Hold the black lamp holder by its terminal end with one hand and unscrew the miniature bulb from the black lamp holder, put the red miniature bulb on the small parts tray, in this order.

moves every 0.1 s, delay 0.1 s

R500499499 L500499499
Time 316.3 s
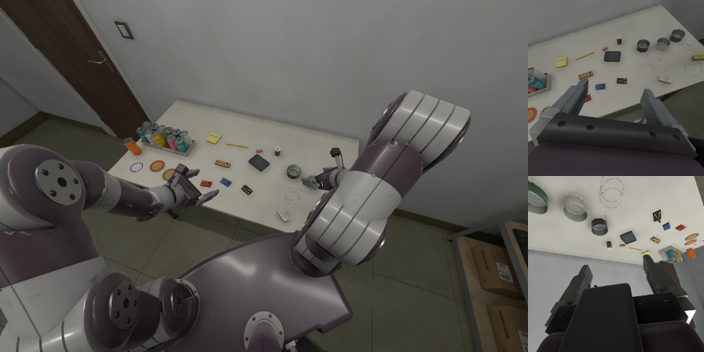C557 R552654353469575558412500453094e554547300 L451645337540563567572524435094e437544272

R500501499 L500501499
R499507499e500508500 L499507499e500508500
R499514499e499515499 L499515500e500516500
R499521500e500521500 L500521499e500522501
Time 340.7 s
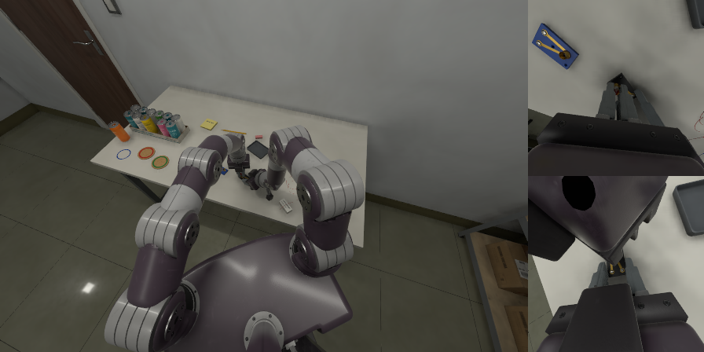C557 R481693374447570547566500575034e518586328 L473692375500600500600500505010e463595318

hold
L500499499500496500500
L500499499500476500500
L500499499501456499500
L499499499501446499500
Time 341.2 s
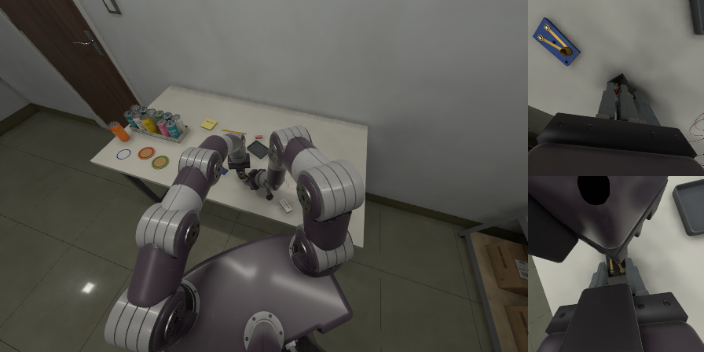C557 R481693374447571547566500575034e518586328 L473692375500600499598500519010e463596319

L499499499500444499500
L499499499500444499500
L500499499500444500500
L500499498500444500500
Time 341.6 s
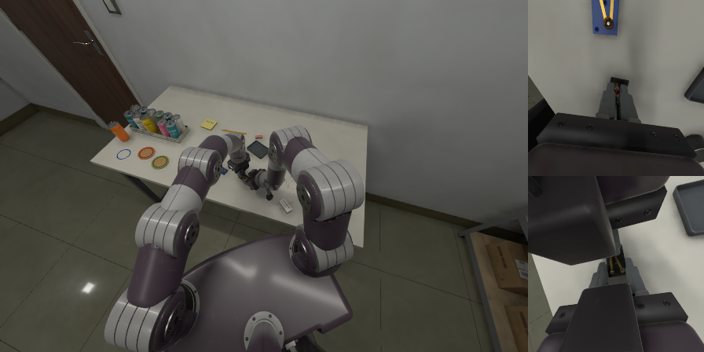C557 R481693374447570547566500575034e518586328 L473692375500600500554500584010e463595318

L499499498500443499500
L499499498500444499500
L499499499500444499500
L499499499500444499500
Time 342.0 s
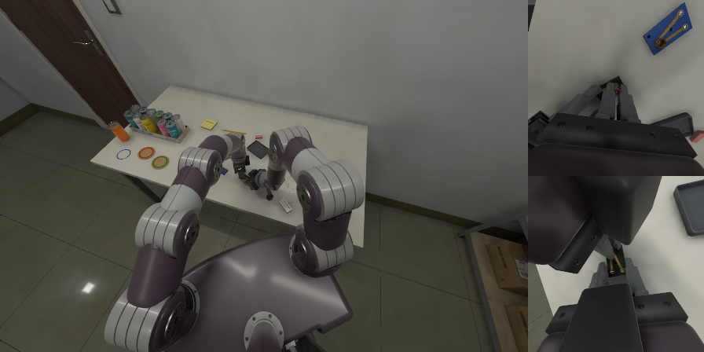C557 R481693373446570547566500575034e518586328 L473692375500600500474500596010e463595318

L499499498500444499500
L499499498500444500500
L500499498500443500500
L500499498500444499500
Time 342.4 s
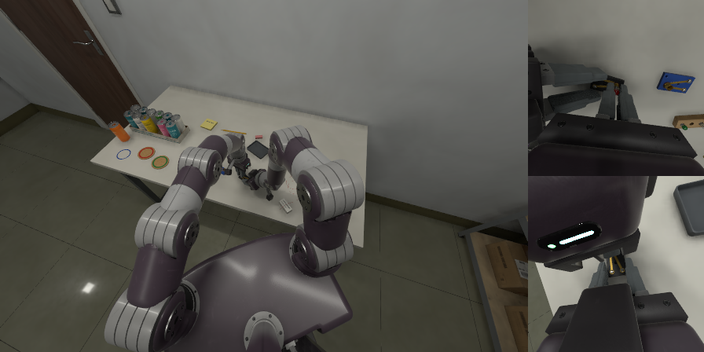C557 R481693373446570547566500575034e518586328 L473692375500600500411500545010e463595318

L500499498500444499500
L499499498500444499500
L500499498500444499500
L500499498500444499500
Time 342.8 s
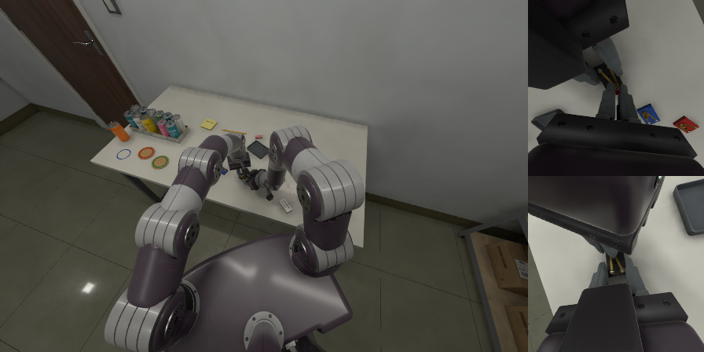C557 R481693373447570547566500575034e518586328 L473692375500600500407500464010e463595318

L500499498500444499500
L500499498500444499500
L500499498500444499500
L500499498500444499500
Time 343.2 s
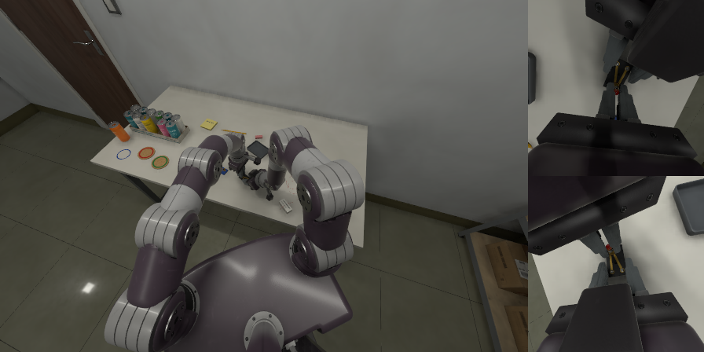C557 R481693373447570547566500575034e518586328 L473692375500600500463500407010e463595318

L500499498500444499500
L500499499500444499500
L500499499500444499500
L500499498500444499500
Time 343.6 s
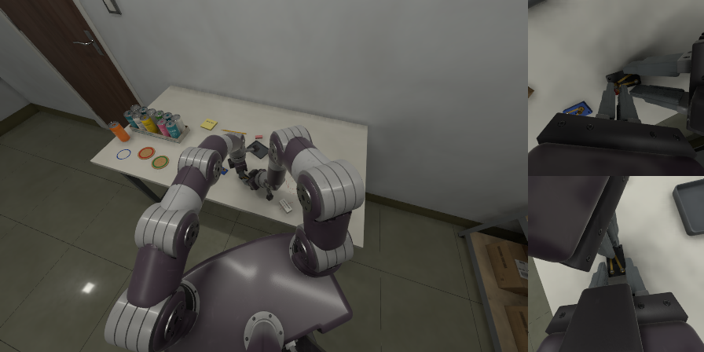C557 R481693374447571547566500575034e518586328 L473692375500600500544500410010e463595318

L500499498500447500508
L500500499500467500500
L500500499501488500500
L500499499501498500500
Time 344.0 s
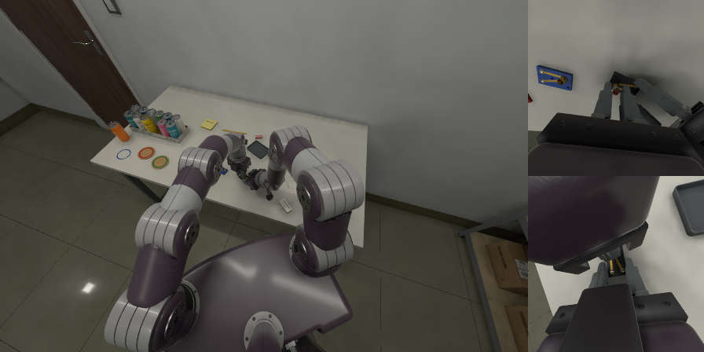C557 R481693374447570547566500575034e518586328 L473692375500600499591500459018e463595318

hold
hold
hold
L499499499500523500500
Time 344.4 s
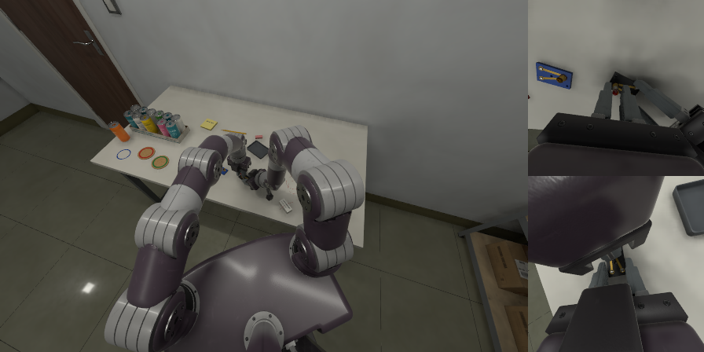C557 R481693374447570547566500575034e518586328 L473692375500600500592500461018e463595318

L499499499500546500500
L500499499500556501500
L500499499500557501500
L500499499500557501500
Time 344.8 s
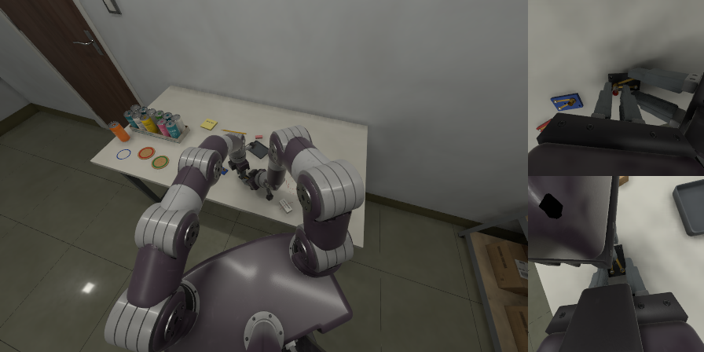C557 R481693374447570547566500575034e518586328 L474692375500600500550500414018e463595318

L499499499500556500500
L499499498500557500500
L499499498500556501500
L500499499500555501500
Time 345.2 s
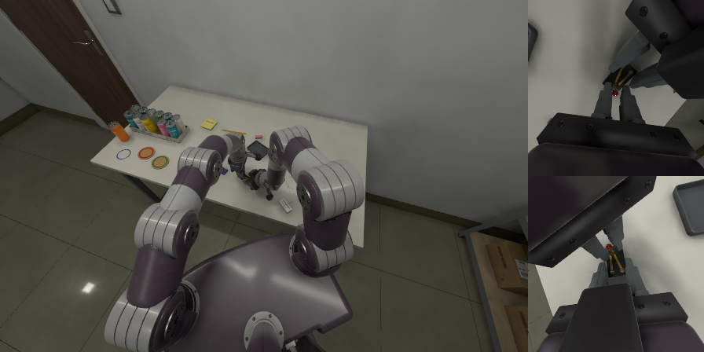C557 R481693374447570547566500575034e518586328 L473692375500600500470500405018e463595318

L500499499499556501500
L499499499500556501500
L499499499500556500500
L500498499500556500500
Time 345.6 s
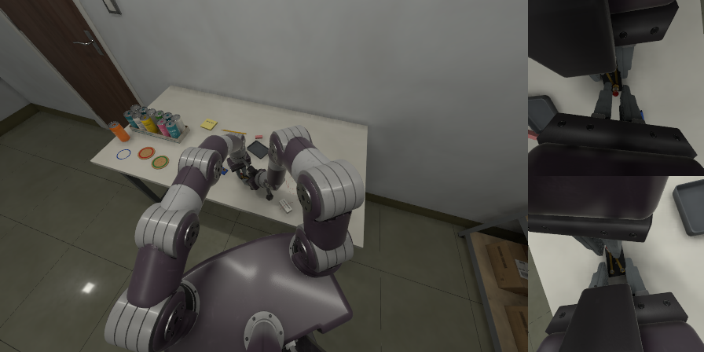C557 R481693374447570547566500575034e518586328 L473692375500600500409500458018e463595318

L500499499500556501500
L500499498500556501500
L500499498500557501500
L499499499500556501500
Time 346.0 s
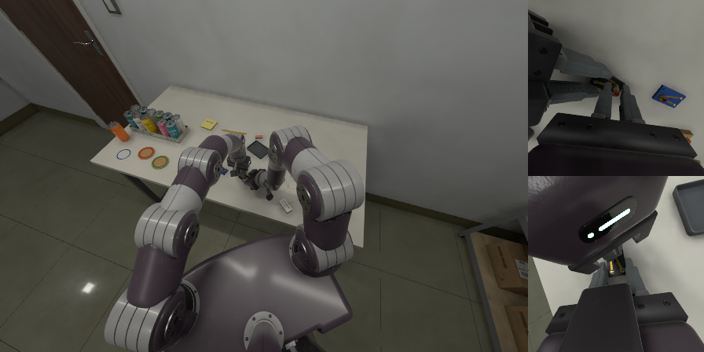C557 R481693374447570547566500575034e518586328 L473692375500600500408500539018e463595318

L499499499500556501500
L499499499500556501500
L500499499500556501500
L500499499500556500500
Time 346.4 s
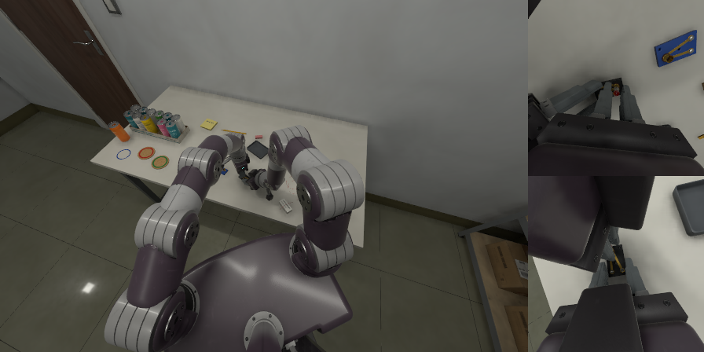C557 R481693374447570547566500575034e518586328 L473692375500600500467500594018e463595318

L500499499500557500500
L499499499500556501500
L500499499500556501500
L500499499500556501500
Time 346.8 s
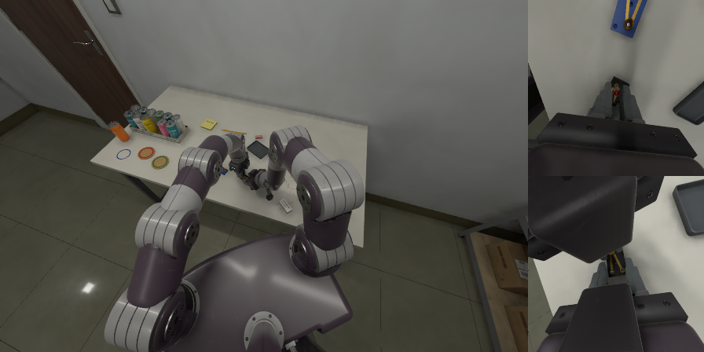C557 R481693374447570547566500575034e518586328 L473692375500600500547501588018e463595318

L500498499500556500500
L499498499500556500500
L499499499501553500500
L499499498501534500500
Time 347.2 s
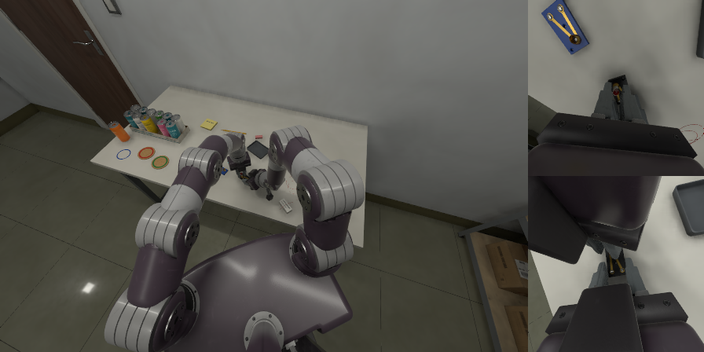C557 R481693374447570547566500575034e518586328 L473692375500600499597500525018e463595318

L500499498
L500499499500502500500
L500500499500500500490
hold
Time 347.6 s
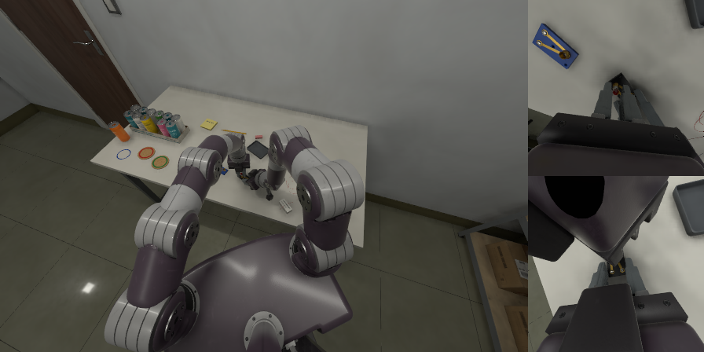C557 R481693374447570547566500575034e518586328 L474692375500600500600500504018e463595318

hold
hold
L499499499500496500500
L499499499500477500500
L500499499500456500500
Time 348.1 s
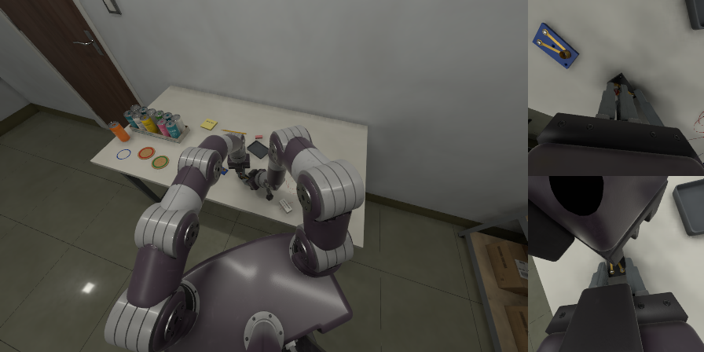C557 R481693374447570547566500575034e518586328 L473692375500600500600500507010e463595318

L500499499500445499500
L500499498500444499500
L499499498500444500500
L499499499500444500500
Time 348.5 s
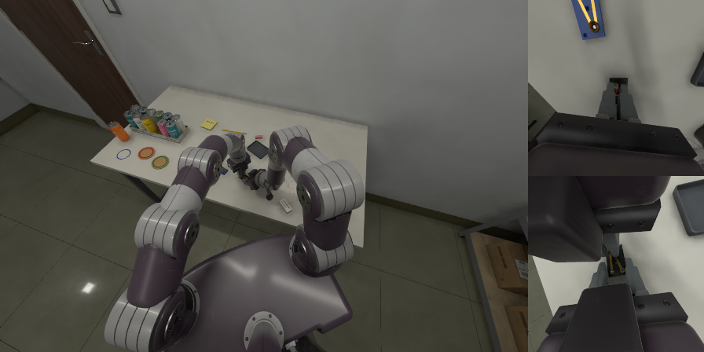C557 R481693374447570547566500575034e518586328 L473692375500600500570500571010e463595318

L499499499500443499500
L499499498500443499500
L499499498500444499500
L500499498500444500500
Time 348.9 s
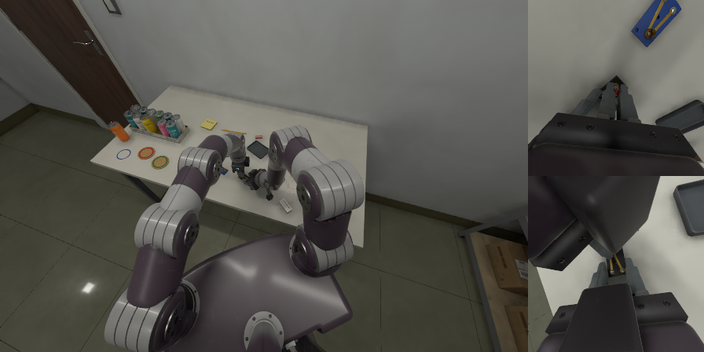C557 R481693373447570547566500575034e518586328 L473692375500600500484500599010e463595318

L500499498499444500500
L500499498500444499500
L499499498500444499500
L499499498500444499500
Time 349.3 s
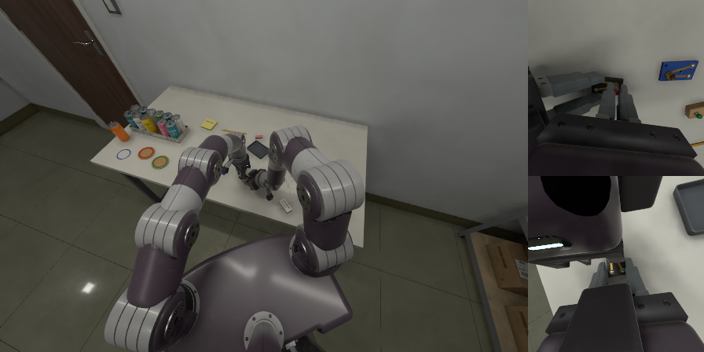C557 R481693373447571547566500575034e518586328 L474692375500600500422499563010e463595318

L499499498500443499500
L500499498500443499500
L500499498500444499500
L500499498500444499500
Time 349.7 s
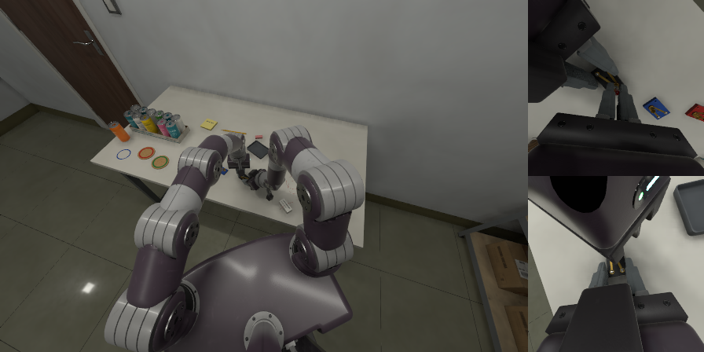C557 R481693373447571547566500575034e518586328 L473692375499600500401500485010e463595318

L500499498500444499500
L500499498500444499500
L500499498500444499500
L500499499500444499500
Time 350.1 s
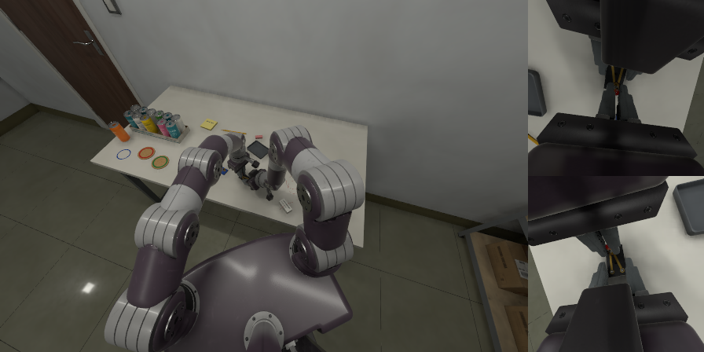C557 R481693373447571547566500575034e518586328 L473692375499600500454500411010e463595318

L500499499500444499500
L500498498501444499500
L500497498501444499500
L500497498500443499500
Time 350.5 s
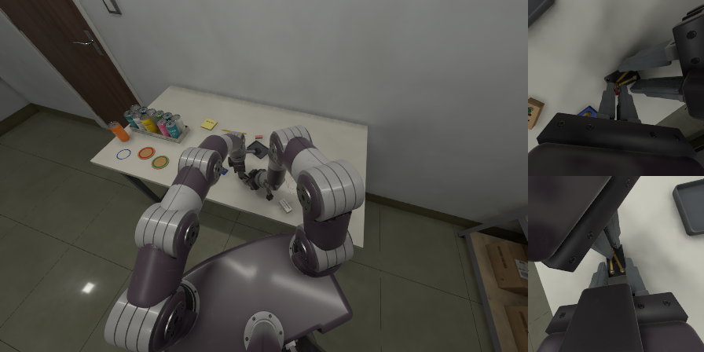C557 R481693374447570547566500575034e518586328 L473692375500600500524500403010e463595318

L500497499500444499500
L500497499500448499500
L500498499500467500500
L500499499500488500500
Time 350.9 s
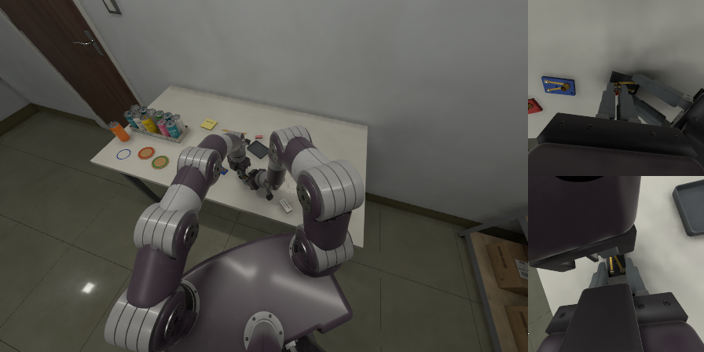C557 R481693374447570547566500575034e518586328 L473691375500600500587500451010e463594318

L500499499501498500500
hold
hold
L500492499
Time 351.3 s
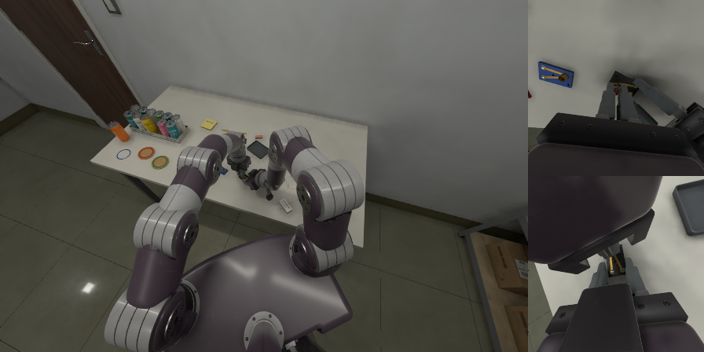C557 R481693374447570547566500575034e518586328 L473691375500600500592500461010e463594318

L501486501
L505480509502500499500
R500499499500500500522e500501499 L511478517506500497500e502493502
L516482526510501495500
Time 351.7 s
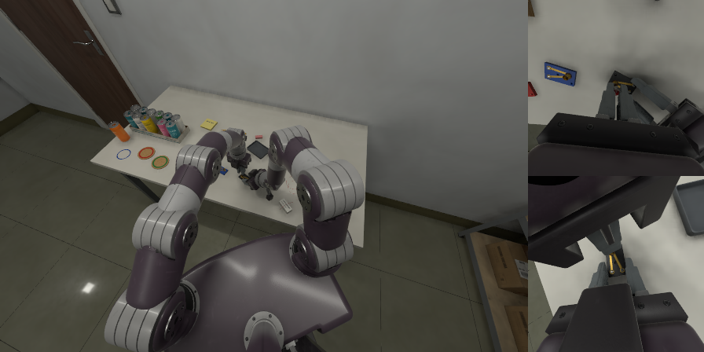C557 R481693374447570547566500575034e518586328 L475686377501600501592500461010e463592318

L519489532514501494500
L520494535516501493500
L521496536517500492500
L521499536518500492500
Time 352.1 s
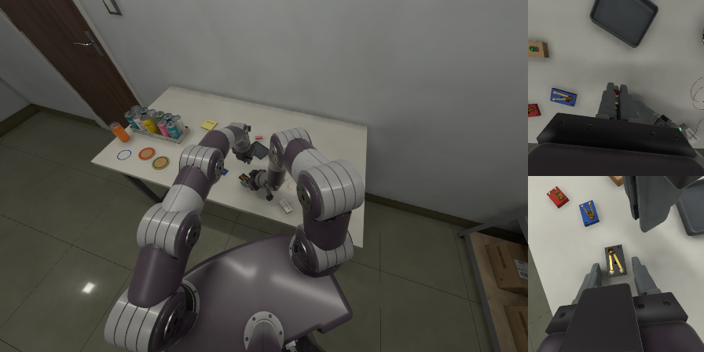C557 R481695374447570547566500575056e518587328 L483682392510597522592500460010e465595319

R500498498 L521502535518501492500
R502492497 L521504534518501491500
R504484495 L520507533518501491500
R511474489 L517509528517501492500
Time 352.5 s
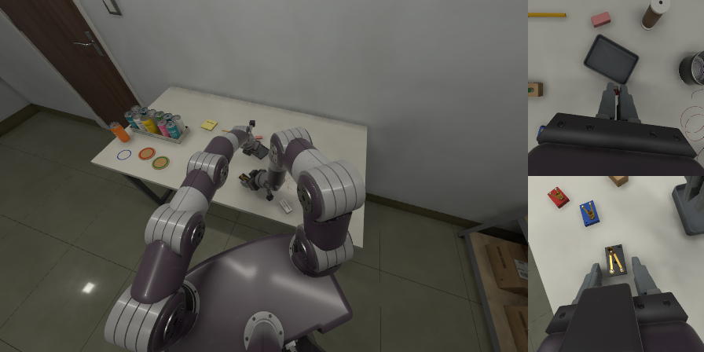C557 R482693373447570547566500575056e518586327 L491683406519589542591500459010e466602320

R517468483 L512510521516501493500
R518469481 L507508512513500494500
R516476484 L502506505509500496500
R511484489 L500503501
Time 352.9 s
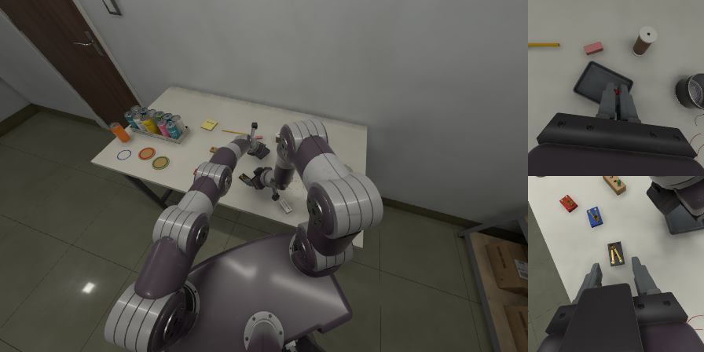C557 R488682367447570547566500575056e523575321 L496688415527576559591500458010e466613320

R506491492 L499501500
R503496496
hold
hold
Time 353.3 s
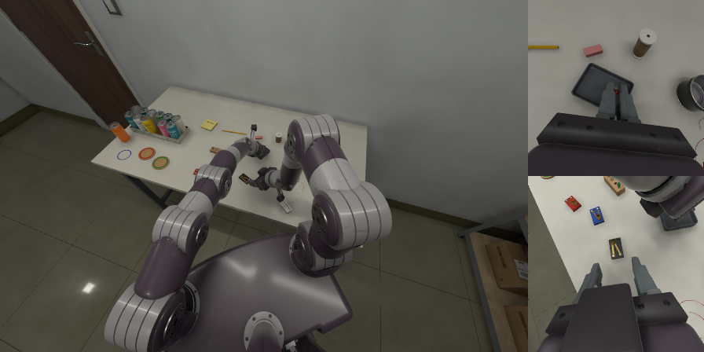C557 R492677364447570547566500575056e526570318 L496689416529573562591500458010e466615319

hold
L499505499
L498511499
L497514499
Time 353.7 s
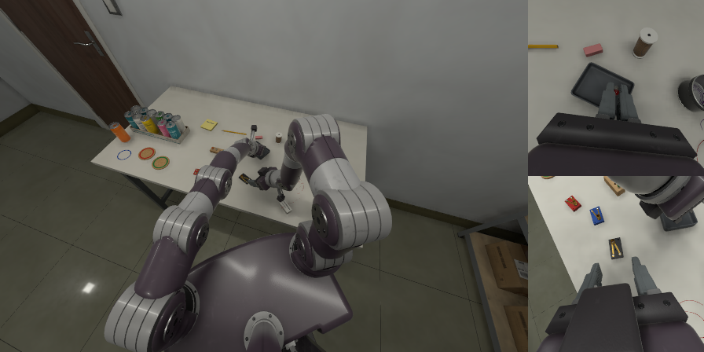C557 R492677364447570547566500575056e526570318 L496690416529573562591500458010e466616320

L497513499
L498511498
L498507498500499500507
L499503498
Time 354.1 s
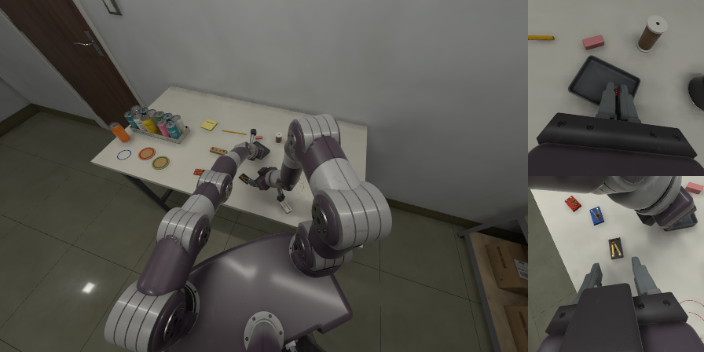C557 R492677364447570547566500575056e526570318 L495696416528573562591500458012e465622319

hold
hold
hold
L499493499
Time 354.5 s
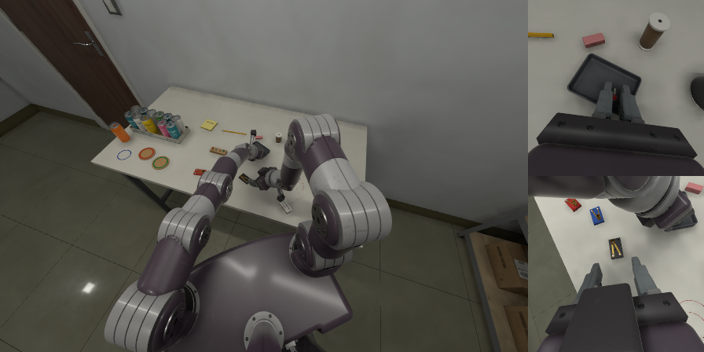C557 R492677364447570547566500575056e526570318 L495697416528574562591500459017e465623319

L499486498
L498477496
L498469494500500500539
L495459490
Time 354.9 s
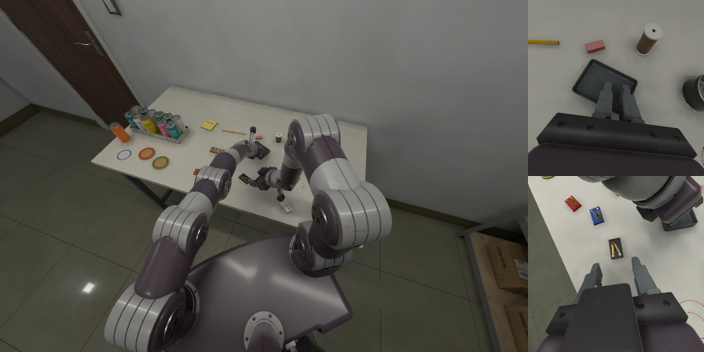C557 R492677364447570547566500575056e526570318 L495690415528573562591500459017e465617319

L493454486
L493457484
L494466485
L495477489
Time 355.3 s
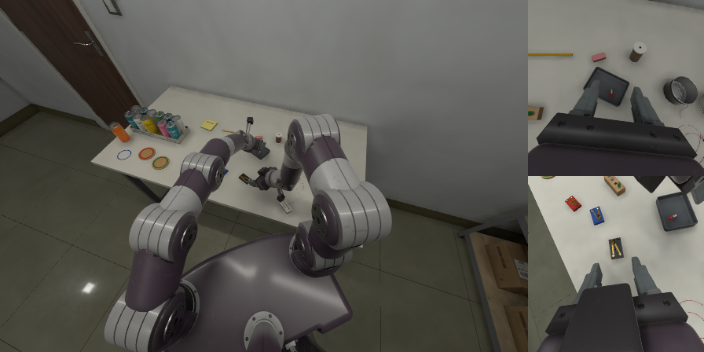C557 R492677364447570547566500575056e526570318 L493673411528573563591500459056e464597316

L496485492
L497493495
hold
hold
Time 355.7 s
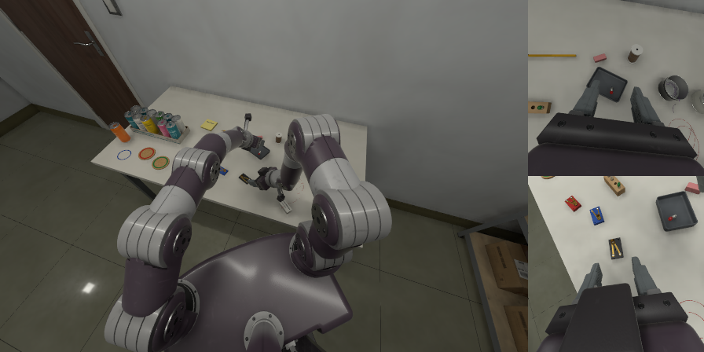C557 R492677364447570547566500575056e526570318 L492668408528573562591500459056e463590313

hold
hold
hold
hold
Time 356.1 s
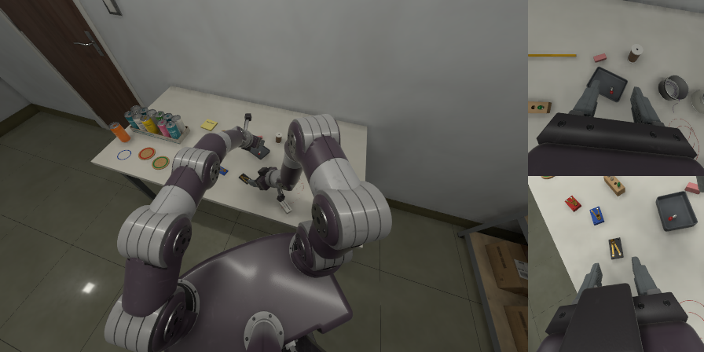C557 R492677364447570547566500575056e526570318 L492667408528573562591500459056e463590313

hold
hold
hold
hold
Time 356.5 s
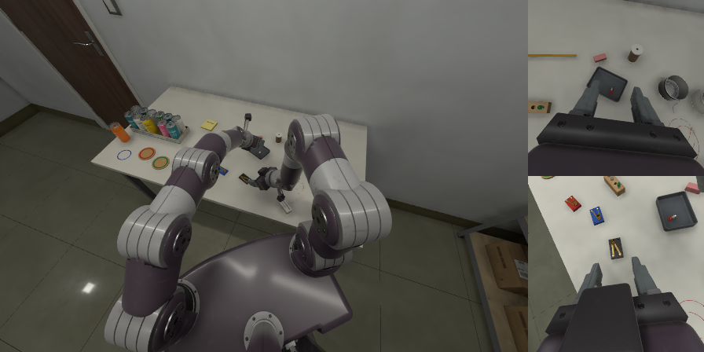C557 R492677364447570547566500575056e526570318 L492667408528573562591500459056e463590313

hold
hold
hold
hold
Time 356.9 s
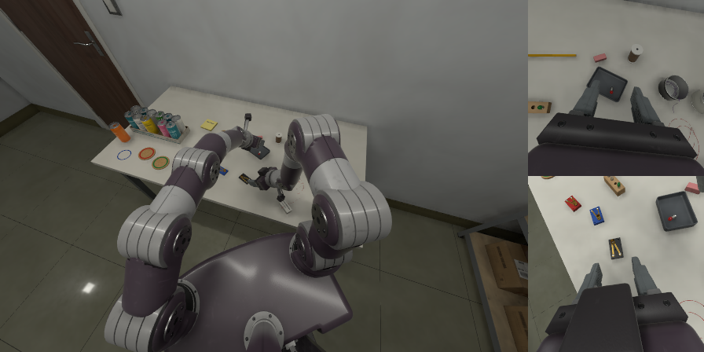C557 R492677364447570547566500575056e526570318 L492667408528573562591500459056e463590313

hold
hold
hold
hold
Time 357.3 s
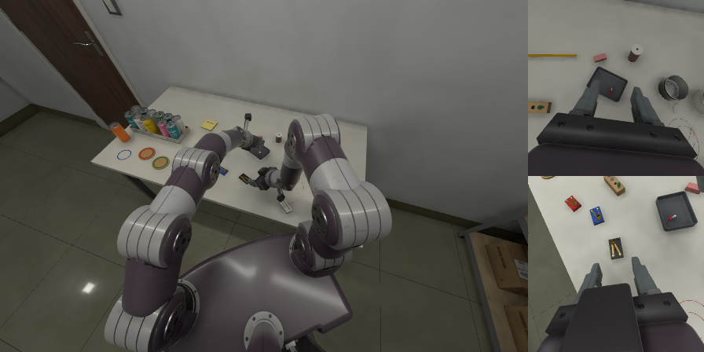C557 R492677364447570547566500575056e526570318 L492667408528573562591500459056e463590313

done
